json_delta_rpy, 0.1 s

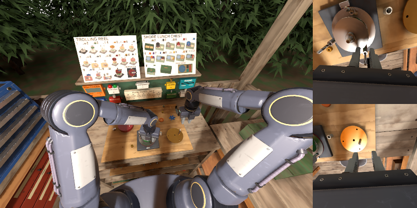R 414 -248 184, 0 0 -100, 0 -100 0, 33. L 372 -18 93, 0 0 -100, -35 -94 0, 21. Base. Camera 54 -12 722, 71 -10 -70, -14 -99 0

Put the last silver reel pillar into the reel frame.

{"right": {"grip": 0.24}, "left": {"grip": 0.21}}
